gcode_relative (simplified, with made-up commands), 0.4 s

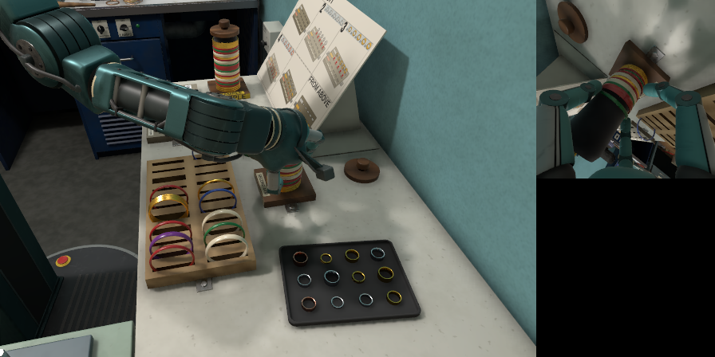R 609 -152 905, 15 56 -81, -95 -15 -28, 70, tips 0 -48 152, 33 19 151, -38 22 152. Base. Camera 536 -700 1325, 7 76 -64, 100 -8 1

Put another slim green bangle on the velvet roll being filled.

G91 G1 X-1.2 Y-7.3 Z30.0 A-7.2 B1.0 C2.0 S76.2
M100 (thumb) 0.0 -4.5 0.1
M100 (index) 3.0 1.6 0.0
M100 (middle) -2.4 1.8 -0.8
